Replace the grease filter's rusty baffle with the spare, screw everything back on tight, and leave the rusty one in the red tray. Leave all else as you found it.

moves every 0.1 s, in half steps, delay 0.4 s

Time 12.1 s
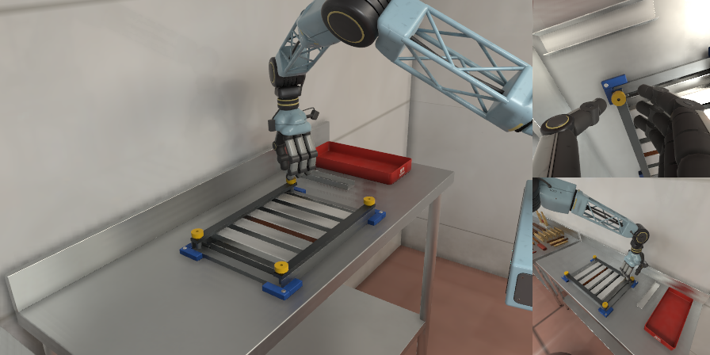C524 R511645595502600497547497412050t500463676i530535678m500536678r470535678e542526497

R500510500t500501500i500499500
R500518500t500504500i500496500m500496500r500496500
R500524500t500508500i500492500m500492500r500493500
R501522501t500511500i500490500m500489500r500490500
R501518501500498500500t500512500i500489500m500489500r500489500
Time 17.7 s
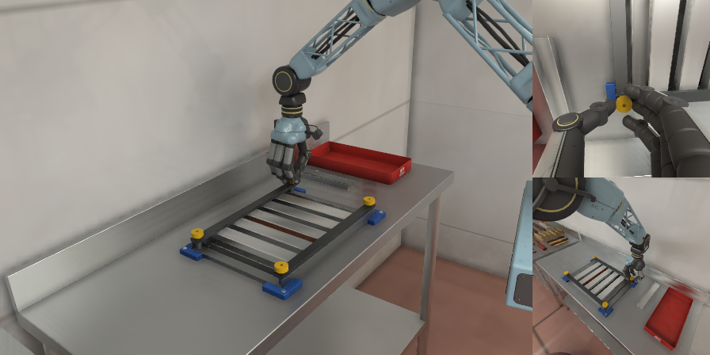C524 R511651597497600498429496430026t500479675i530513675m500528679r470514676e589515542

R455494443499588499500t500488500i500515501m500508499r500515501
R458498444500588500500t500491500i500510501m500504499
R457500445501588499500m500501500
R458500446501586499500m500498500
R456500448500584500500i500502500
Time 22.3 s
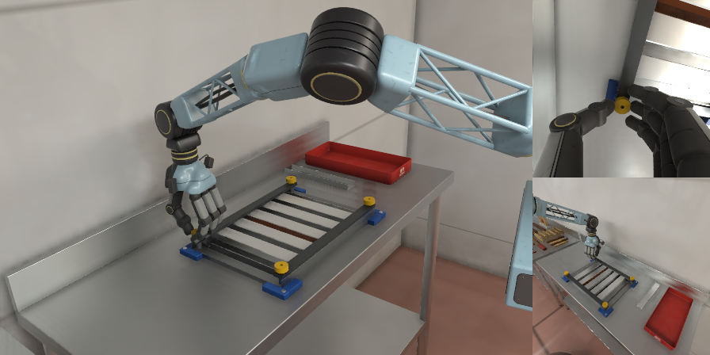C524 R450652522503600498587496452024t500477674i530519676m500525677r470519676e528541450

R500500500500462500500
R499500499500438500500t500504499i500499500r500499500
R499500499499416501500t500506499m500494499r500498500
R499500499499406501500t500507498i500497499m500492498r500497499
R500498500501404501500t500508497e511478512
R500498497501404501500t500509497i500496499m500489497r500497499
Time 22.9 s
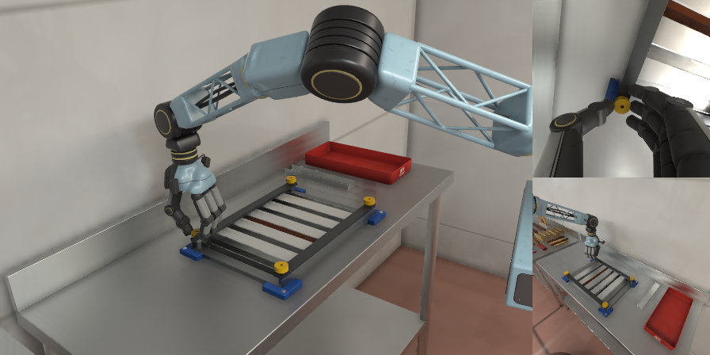C524 R450652522504600499593496464024t500477675i530520677m500524678r470521677e528540451

R500500497500404500500
R501498499500404500500t500510497i500497499m500487496r500497499
R501498499500404500500
R501498499499404501500r500498500
R501500499499404501500i500499500m500486496
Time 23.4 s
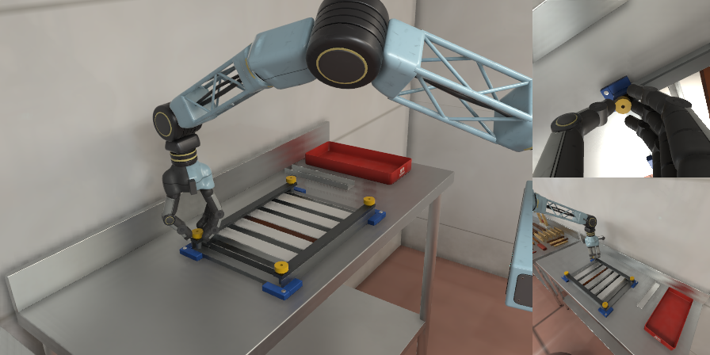C524 R450652521503600502591496542023t500479674i530517676m500525678r470518676e531534455

R503498497499404501500i500499500r500499500
R503500500500404500500e515476529
R503500500500404500500
R503500500500404500500
R504500502499404501500
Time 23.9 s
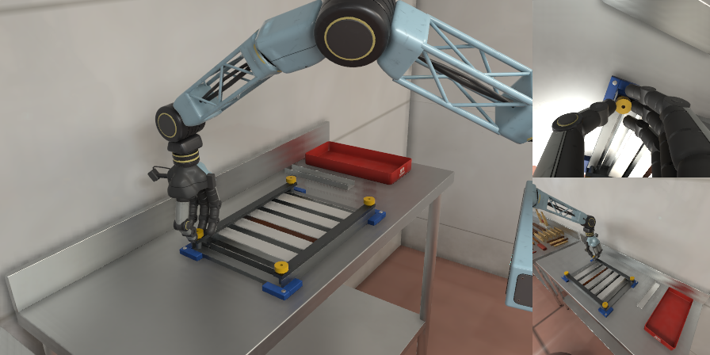C524 R451652521501600503527496596022t500479675i530515676m500525678r470515676e534527462

R504498502497404500500
R503500503499404499500
R503500503500404500500t500510497i500499500m500484496r500499500
R501500501500404500500
R501500504500404500500
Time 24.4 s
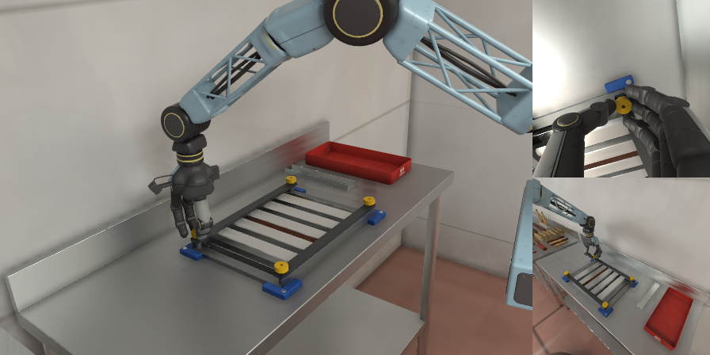C524 R452652521498600503445496583022t500480675i530514676m500525679r470514676e539521471

R500500503499404499500e513500545
R500500503499402499500
R500500503499400499500
R500500503500400500500
R498500504500400500500
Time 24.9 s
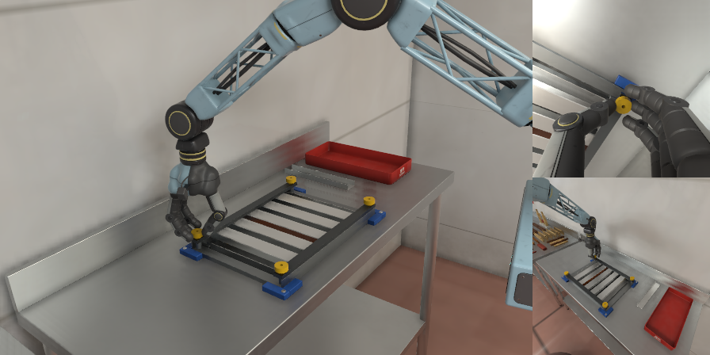C524 R452652522496600501401496513022t500480675i530513676m500525679r470514676e543518484

R498500504499400499500
R498500504499400499500t500511496i500499500m500483495r500499500
R497500503500402500500
R497500503500402500500
R497500500500400500500
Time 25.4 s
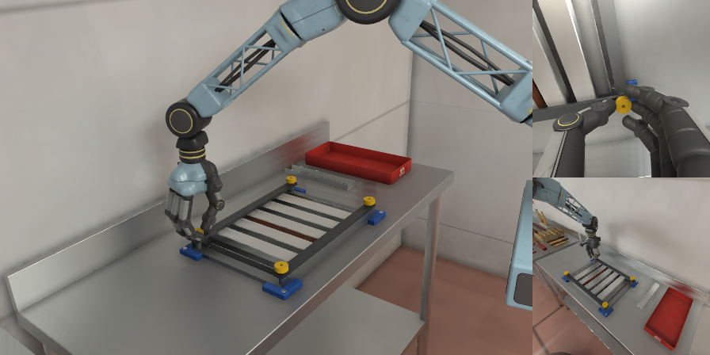C524 R452652523497600498428497431022t500480675i530513676m500525679r470513676e546520496

R497500500500400500500
R497500500500400500500e503518527
R497502500500400500500
R497500500500400500500
R499500499500400500500
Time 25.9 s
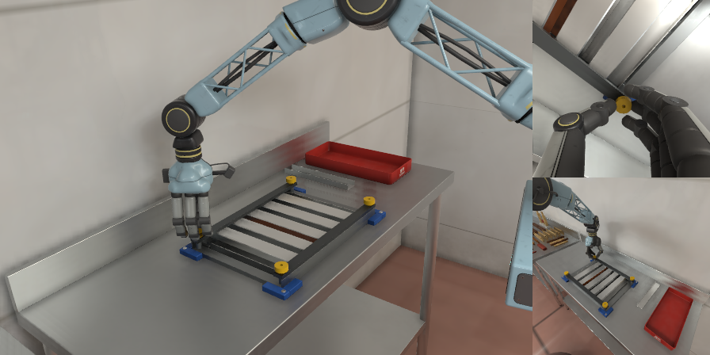C524 R451652523500600497508497400022t500480675i530512675m500526679r470513676e548524507

R499500499500408500500
R499500499500428500500
R500500500501450501500
R500500500501476501500
hold
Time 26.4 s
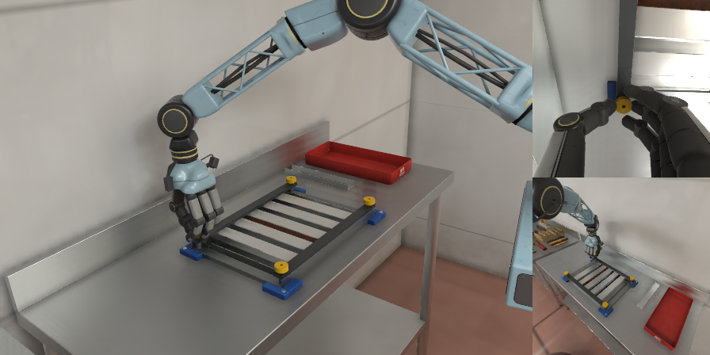C524 R450652522503600498583496444022t500480675i530512675m500526679r470513676e549529514

R500502503500500500500
Rt500510497i500499500m500482494r500499500
hold
R500500503t500506498m500488497
R503498503t500502499i500501500m500497499r500501500
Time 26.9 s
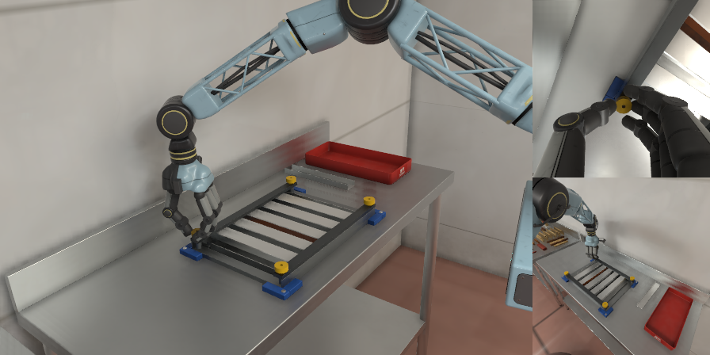C524 R450652522504600500598496480022t500480675i530512675m500526679r470513676e550530517

R503496503500504500500t500499500m500501500
Ri500502500r500502500
R501498501500510500500t500500499i500502500m500501500r500502500
R503498500500530500500t500499499i500502500r500502500
R503498500500556500500t500497499i500504500m500504499r500504500
R501498501500580500500t500492500i500511501m500505499r500511501
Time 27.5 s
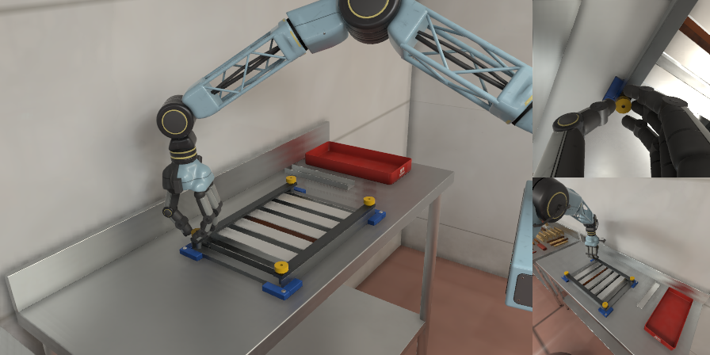C524 R450651522504600499598496479025t500478676i530512675m500527680r470513676e550530517

R501500501500594500500t500491500i500512502m500503499r500511502
R503500500500598500500m500500499r500509502
R503500500500600500500t500497500i500505501m500497499r500505501
R503500500500600500500t500500501i500503501r500503501
R503498500500600500500m500498500
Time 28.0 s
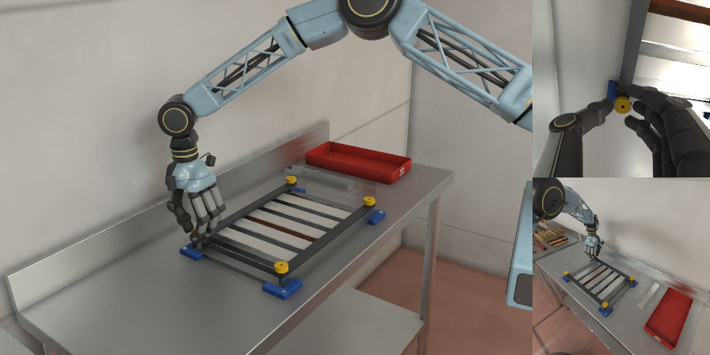C524 R450651522503600498579496439034t500474675i530520676m500531679r470520676e550528515

R501498499500598500500
R501500499500598500500t500501500r500501500
R501500499500600500500
R503500497500600500500e490484450
R501500499501600499500
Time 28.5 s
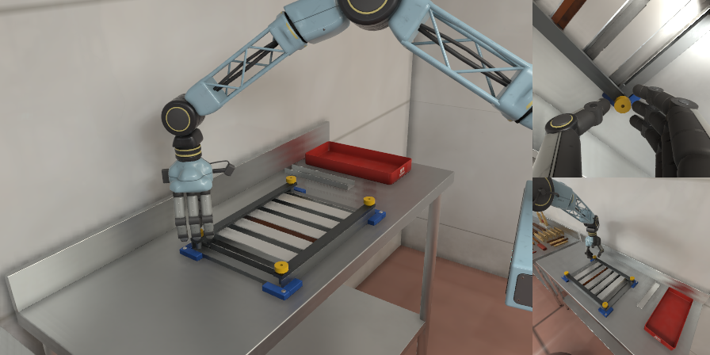C524 R451651523500600496502496400036t500469676i530527678m500529678r470527678e549524507

R501500499501600499500
R501498499500600500500
R501498499500598500500
R500500497500598500500
R500502497500600500500
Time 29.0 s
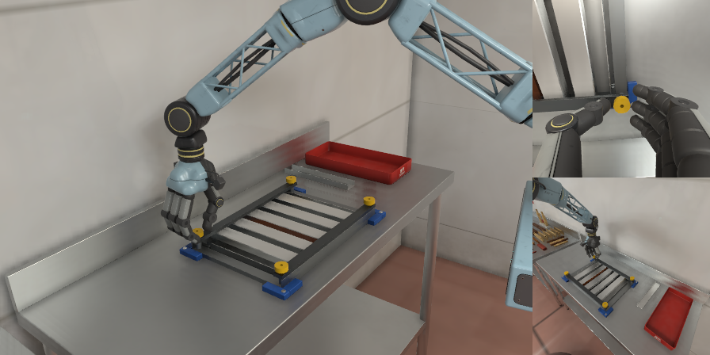C524 R451651522498600498423497436035t500470676i530528678m500528678r470528678e546520496

R501500499500600500500
R500500497501598499500
R499500499501596499500
R499500499500596500500
R500498500500596500500
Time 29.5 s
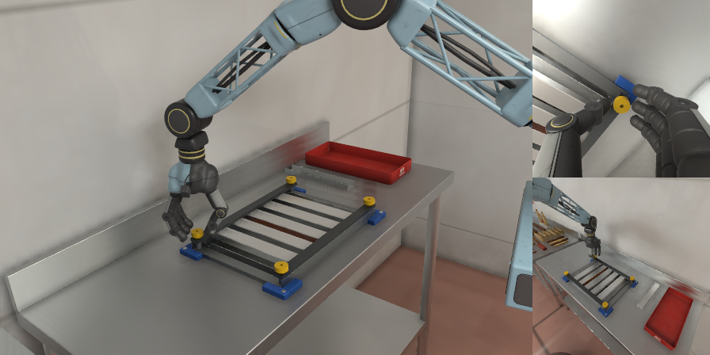C524 R451651522496600500402496519035t500470676i530528678m500528678r470528678e543519484

R499500499500596500500
R497502497501596499500e480520451
R499502499501596499500
R497500500500594500500
R499500501500594500500
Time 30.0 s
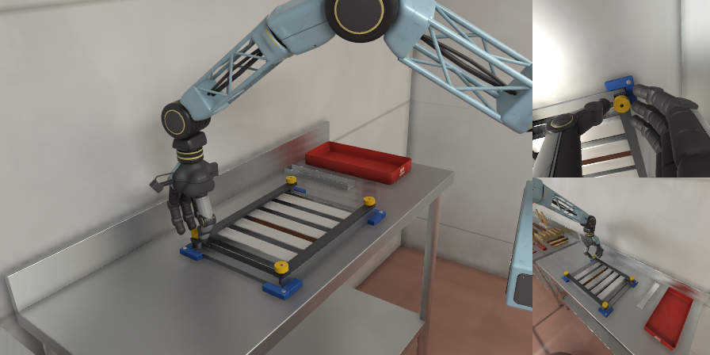C524 R451651522498600503451497587035t500470676i530528678m500528678r470528678e539521473

R499498501500596500500
R500500500501596499500
R500502500501596499500e484530466
R500500503500596500500
R499500501500596500500
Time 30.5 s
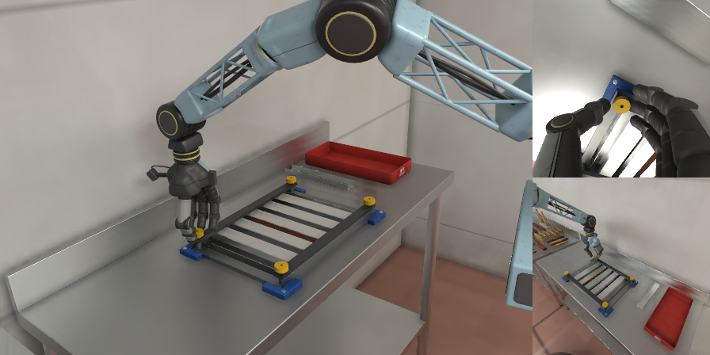C524 R451651522501600503534497594035t500470676i530528678m500528678r470528678e535527463

R500498503500596500500
R499502501500594500500
R501502501500594500500e487526477
R501500504501596499500
R501500501501588499500
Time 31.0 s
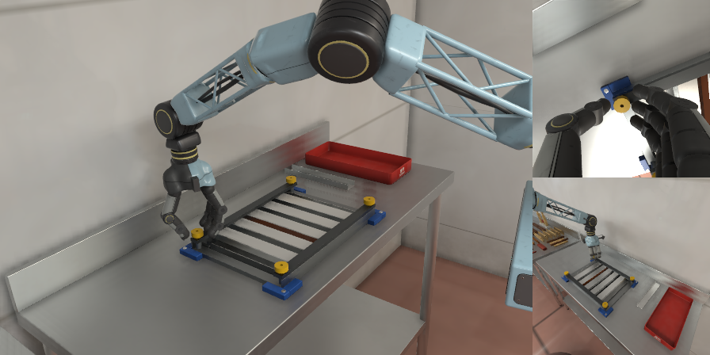C524 R450651522503600501594497535035t500470676i530528678m500528678r470528678e531533456

R501500501500576500500
R501500501500552500500
R500500500500524500500
R500500500500506500500
hold
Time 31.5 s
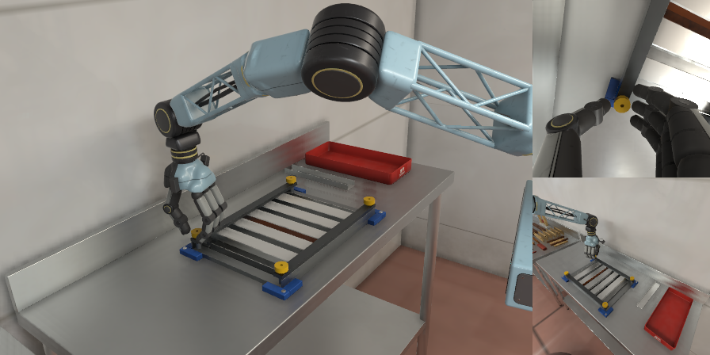C524 R450651522503600499590497456035t500470676i530528678m500528678r470528678e528539450

hold
Rt500504500i500497500m500497500r500497500
R500500500500498500500t500505500i500495500m500495500r500495500
Rt500505500m500495500
R499502499500498500500t500505500i500495500m500495500r500495500
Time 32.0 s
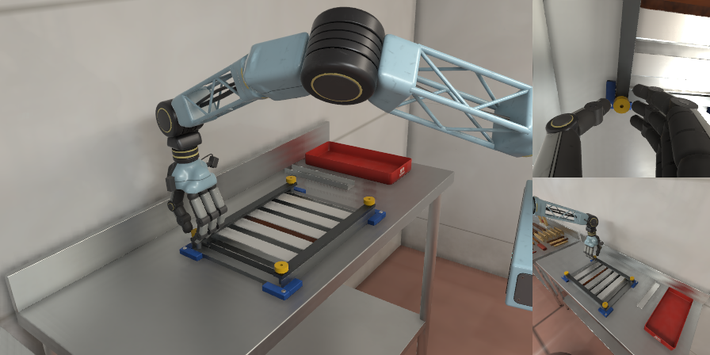C524 R451651522503600498580496441035t500470676i530528678m500528678r470528678e528540450

Rt500505500i500495500m500500499r500495500
R499504501500498500500t500501500i500501500m500499500r500500499
Rt500506498i500499499m500496499r500499499
R500502500500494500500t500510496i500497499m500492498r500497499
R500500500500474500500t500514495i500494498m500489497r500494499
R499500499500450500500
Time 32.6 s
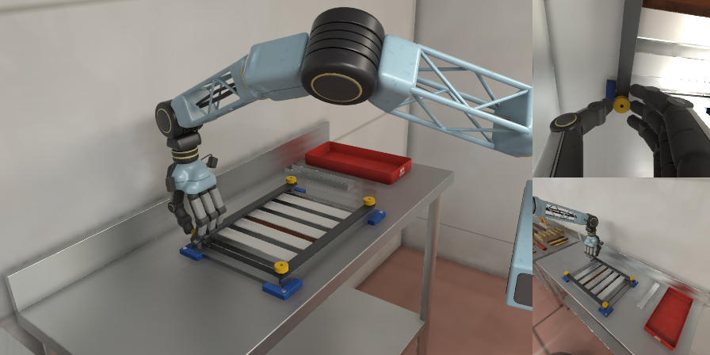C524 R450651522503600498581496442027t500475676i530521678m500525678r470522678e528541450

R500498497500426500500i500496499m500488497r500496499
R500498497500412500500i500497499r500497499e508482512
R500500497500404500500t500512496m500487497
R501500499500404500500i500498500
R501498499499404501500m500486496
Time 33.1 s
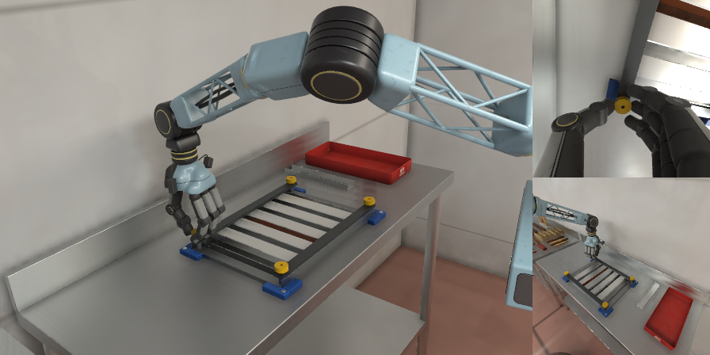C524 R450652522503600499591496458024t500478675i530517676m500526678r470517677e528540451

R501500499499404501500
R501498499500404500500t500511496i500499500m500485496r500499500e513476518
R502500496500404500500
R503500497500404500500
R503498497499404501500i500499500m500483495r500499500
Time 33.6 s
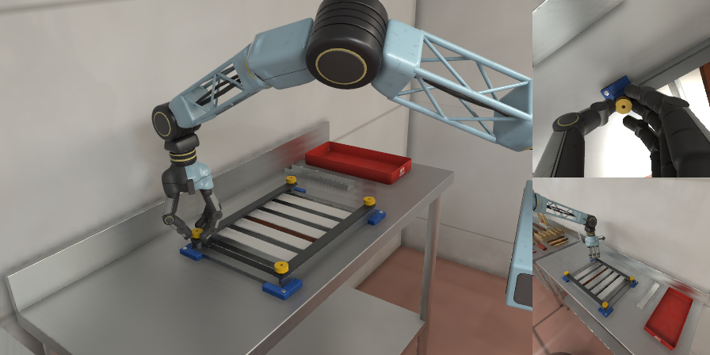C524 R450652521504600501592496538023t500480675i530514676m500526679r470514676e530534455

R503500497499404501500
R503500500499404501500
R503498500499404501500
R503498500500404500500e516480534
R504500502500404500500
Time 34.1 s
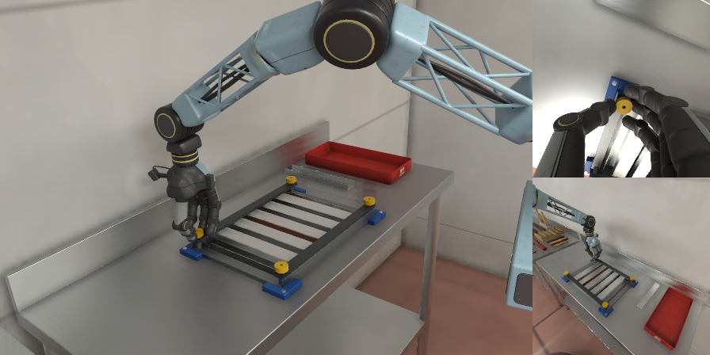C524 R451652521502600504531496595022t500480675i530513676m500526679r470513676e534528461

R503498503500404500500
R503498503499404501500
R503500503497404500500
R501500504499404499500
R500500503500404500500
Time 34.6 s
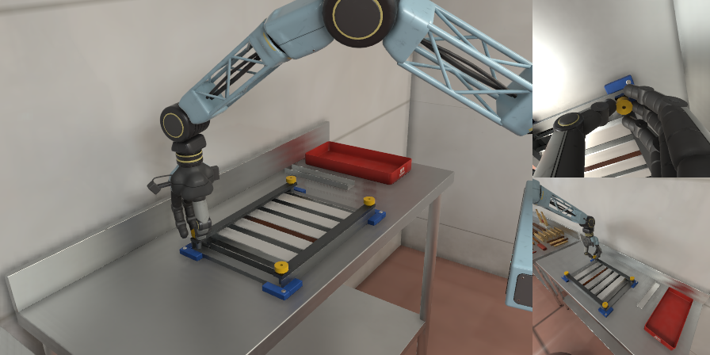C524 R451652521498600504449496586022t500481675i530512676m500526679r470513676e539522470

R500498503500404500500
R500500503500402500500
R498500504499402499500e511504546
R498498504497400500500t500510497
R497500503499400499500
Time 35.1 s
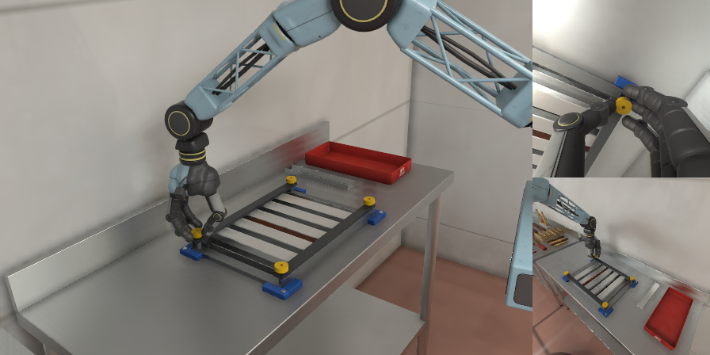C524 R452652522497600501402497517022t500480675i530512676m500526679r470513676e543519483

R497500503500400500500
R497500503500400500500t500509497i500501500m500486495r500501500
R497500503499400501500t500508497m500488496
R496500501499400501500t500507498i500502501r500502501
R496500501500400500500m500486496
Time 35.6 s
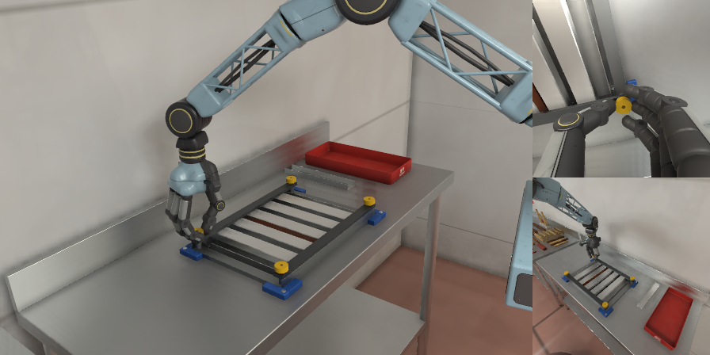C524 R452652523498600498424497435022t500480675i530512676m500526679r470513676e546520495

R496500501500402500500t500508497
R494500500500402500500e503518527
R496500498500400500500t500507498m500487496
R496500498500400500500t500506498
R497500497500400500500m500488496
